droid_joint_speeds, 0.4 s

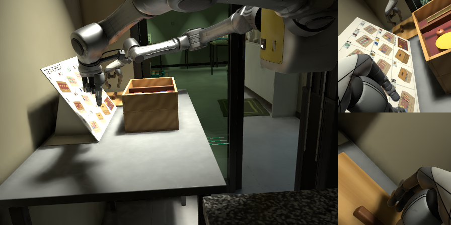R joints 48 60 -52 78 45 -52 32, 784 -495 83, 6 -21 -98, 100 2 6, 32, tips 15 27 134, 26 75 136, 7 75 135, -11 43 71. L joints 88 51 -91 88 119 -34 -30, 723 95 151, 3 -8 -100, -34 94 -9, 4, tips 16 -36 134, 17 -65 136, 7 -47 80, -11 -44 71. Torso joints 707. Base. Camera 490 986 372, 0 -95 -30, -100 1 -5

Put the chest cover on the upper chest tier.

[-0.06, -0.07, -0.01, -0.09, -0.06, 0.09, 0.00, 0.69, 0.000, 0.000, 0.000, 0.000, 0.000, 0.000, 0.000, 0.000, 0.000, 0.000, 0.000, 0.000, 0.00, 0.00, 0.00, 0.00, 0.00, 0.00, 0.00, 0.95, 0.000, 0.000, 0.000, 0.000, 0.000, 0.000, 0.000, 0.000, 0.000, 0.000, 0.000, 0.000, 0.000, 0.000, 0.000, 0.000]
